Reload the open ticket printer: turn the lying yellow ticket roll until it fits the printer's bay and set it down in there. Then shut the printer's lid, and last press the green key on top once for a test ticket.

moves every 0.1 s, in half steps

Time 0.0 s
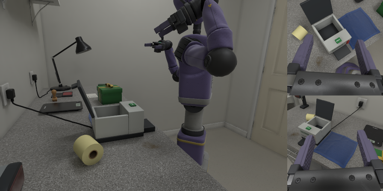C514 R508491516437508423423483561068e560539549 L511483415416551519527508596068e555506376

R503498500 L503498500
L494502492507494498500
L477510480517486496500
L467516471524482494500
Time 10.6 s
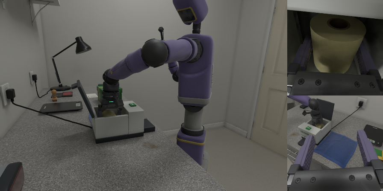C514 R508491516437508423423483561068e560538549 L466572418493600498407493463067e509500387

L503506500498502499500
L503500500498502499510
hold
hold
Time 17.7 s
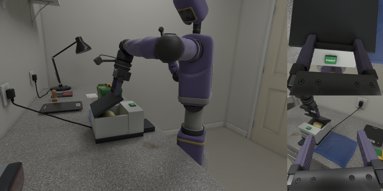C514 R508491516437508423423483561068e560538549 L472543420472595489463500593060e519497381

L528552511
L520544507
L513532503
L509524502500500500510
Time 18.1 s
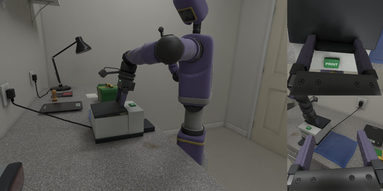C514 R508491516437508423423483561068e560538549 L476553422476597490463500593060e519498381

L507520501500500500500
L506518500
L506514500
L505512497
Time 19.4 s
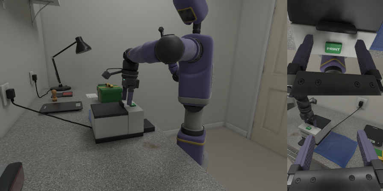C514 R508491516437508423423483561068e560538549 L484551425491600496463500593068e520498381

L536498513506500484500
L520500507505500491500
hold
hold
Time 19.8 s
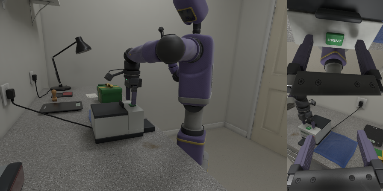C514 R508491516437508423423483561068e560538549 L487551426497600499463500593068e520497380

L504498501498500499460
L504498501498500499460
L502498501500500500460
L502500501502500501460
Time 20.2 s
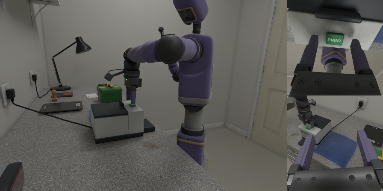C514 R508491516437508423423483561068e560538549 L487551426497600499463500593045e520497381

L504500501499500502460
L504498501499500502462
hold
hold
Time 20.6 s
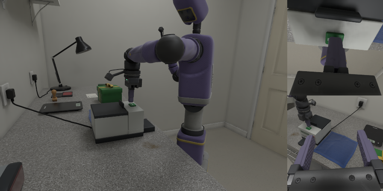C514 R508491516437508423423483561068e560538549 L487551426497600499463500593000e520497380

hold
hold
L503508500
L503516500
L503518500
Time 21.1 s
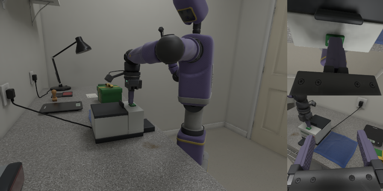C514 R508491516437508423423483561068e560538549 L487553426497600499463500593000e520498381

L503516500
L503508500
L503504500
hold
hold
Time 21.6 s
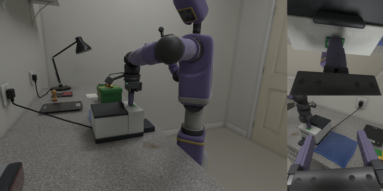C514 R508491516437508423423483561068e560538549 L487555426496600499463500593000e519498381

L503480500
L504456498500500500510
L501442487499500502500
L497438473498500506529
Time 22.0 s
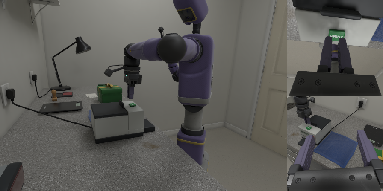C514 R508491516437508423423483561068e560538549 L486545424496600498463500593017e521497380

Re498502499 L492446454496500510500e533506486
L490458438495500512530
L488464431494500513500
L488464431494500513521
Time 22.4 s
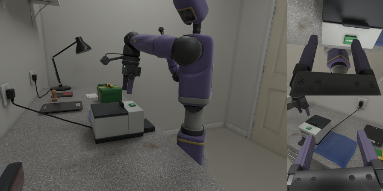C514 R508491516437508423423483561068e560538549 L484536411486599495463500593061e531498377

L490470441495500512500
L494476455495500509500
L498486475
L501494493497500503500
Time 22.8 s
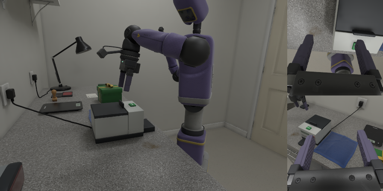C514 R508491516437508423423483561068e560538549 L482532402481598493463500593068e536499375

L503498500
hold
hold
hold
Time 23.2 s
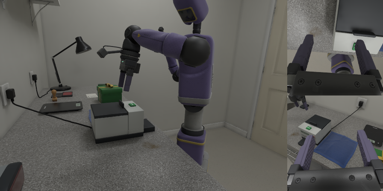C514 R508491516437508423423483561068e560538549 L482532402481598492463500593068e536499375

hold
hold
hold
hold
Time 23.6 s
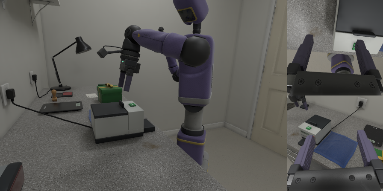C514 R508491516437508423423483561068e560538549 L482532402481598492463500593068e536499375

done
